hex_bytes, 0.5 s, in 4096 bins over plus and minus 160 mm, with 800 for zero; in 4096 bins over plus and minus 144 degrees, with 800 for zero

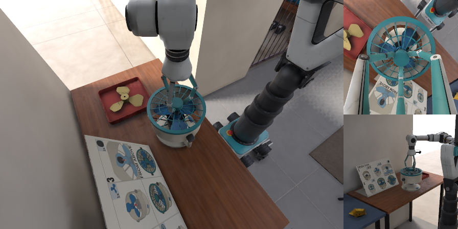R 9 455 339, 0 100 0, 64 1 -77, 40, tips 0 -25 199, 24 14 199, -23 14 199. Camera 1414, -1 84 54, 100 2 0

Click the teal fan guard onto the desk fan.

8017FE8B27FF80180FDB68008257E97CF7FA7EB8287DD7E1
